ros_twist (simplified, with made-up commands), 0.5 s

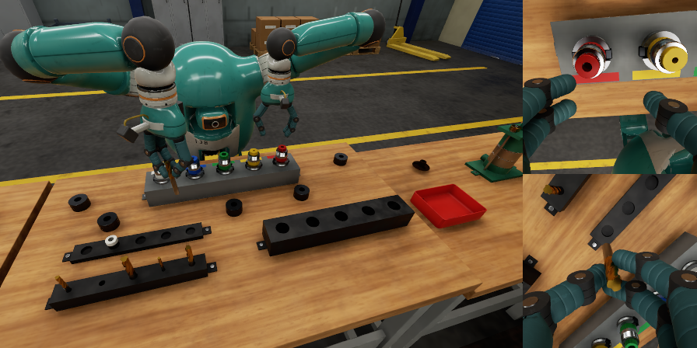R 528 -117 220, 0 -3 -100, -70 -71 2, 0, tips 0 -8 144, 12 10 147, -12 1 144. L 336 167 171, 0 0 -100, -12 -99 0, 54, tips 0 36 145, 12 -35 146, -12 -36 147. Base. Camera 969 -61 549, -74 22 -63, 26 96 3

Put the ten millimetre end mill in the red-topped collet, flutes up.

right_twist: {linear: {x: -0.116, y: 0.196, z: 0.017}, angular: {x: -0.03, y: 0.01, z: 0.00}}
right_gripper: {position: 0.000}
right_thumb: {thumb_x: 0.000, thumb_y: -0.002, thumb_z: 0.003}
right_index: {index_x: 0.000, index_y: -0.002, index_z: -0.002}
right_middle: {middle_x: 0.000, middle_y: 0.000, middle_z: 0.000}
left_twist: {linear: {x: -0.010, y: 0.182, z: -0.028}, angular: {x: -0.01, y: 0.00, z: 0.62}}
left_gripper: {position: 0.055}
left_thumb: {thumb_x: 0.000, thumb_y: 0.000, thumb_z: 0.000}
left_index: {index_x: 0.000, index_y: 0.000, index_z: 0.000}
left_middle: {middle_x: 0.000, middle_y: 0.000, middle_z: 0.000}
cmd_vel: {linear: {x: 0.000, y: 0.000}, angular: {z: 0.000}}
